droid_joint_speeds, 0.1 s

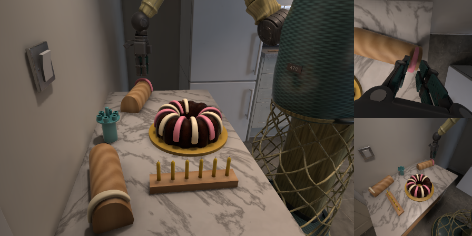R joints 157 35 -17 113 -40 -38 39, 592 -553 130, 1 -1 -100, -62 -79 0, 26. Torso joints 663. Base. Camera 1012 528 462, -45 -77 -46, -87 49 2

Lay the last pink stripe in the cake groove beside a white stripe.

[-0.12, 0.01, 0.00, 0.01, -0.02, 0.13, 0.01, 0.77, 0.001, 0.000, 0.000, 0.00]
